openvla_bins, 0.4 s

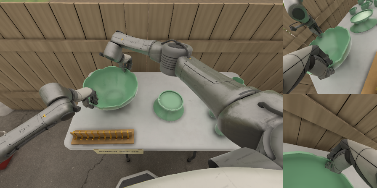R -109 -167 872, 0 61 79, 46 -70 54, 0, tips 17 40 134, 25 56 134, 7 56 135, -12 54 132. L -260 60 695, 0 61 79, -46 70 -55, 1, tips 17 -41 134, 25 -58 135, 6 -59 135, -11 -62 131. Base. Head -15 52. Camera 726, 0 -61 -79

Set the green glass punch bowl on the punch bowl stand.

128 123 122 128 128 128 0 128 128 128 128 128 128 128 128 128 128 128 128 128 123 122 128 128 128 0 128 128 128 128 128 128 128 128 128 128 128 128 128 128 128 128 128
